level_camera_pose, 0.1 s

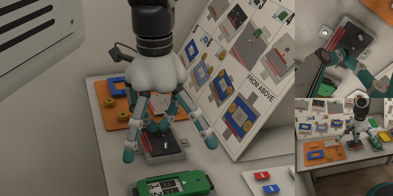R 15 373 547, 4 100 0, 99 -4 -12, 74, tips 0 -9 147, 112 -36 130, 4 7 146, -69 95 129, -111 -36 130. Camera 427, -1 50 87, 100 1 0
R504593387504600500599496488074t500500500i500500500m500500500r500500500l500500500

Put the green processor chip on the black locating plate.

R504596386504600499599496489059t500504498m499496498
